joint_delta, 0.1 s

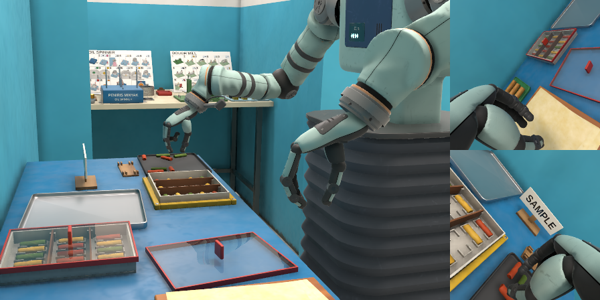R joints 8 44 -18 113 47 -78 52, 436 -293 872, 1 -2 -100, 100 6 1, 9, tips 13 24 105, 13 55 106, 6 37 62. L joints 14 103 -41 117 71 -27 42, 387 430 963, 0 0 -100, -98 17 0, 22, tips 13 -22 105, 17 -56 105, 3 -57 105. Torso joints 325. Base. Camera 673 1021 1166, -26 -94 -22, -96 26 2

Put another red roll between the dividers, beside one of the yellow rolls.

R479597511453574643315501t500500500i500500500m500500499 L500500500500500499500501t500500500i500500500m500500500 B500500500
